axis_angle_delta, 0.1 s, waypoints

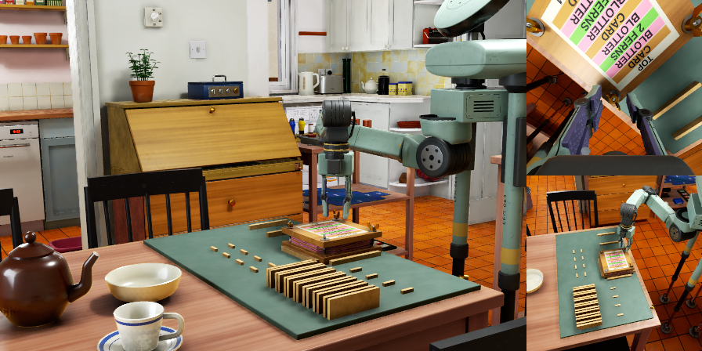R 536 54 841, 0 0 -100, 92 -40 0, 38. Base. Camera 946 1600 1199, -14 -98 -16, -99 15 -2

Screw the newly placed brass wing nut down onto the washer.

position: -0.1 0.0 0.0; rotation: -0.05 0.04 -1.00 0.2; gripper: 2.1
base: 0.0 0.0 0.0
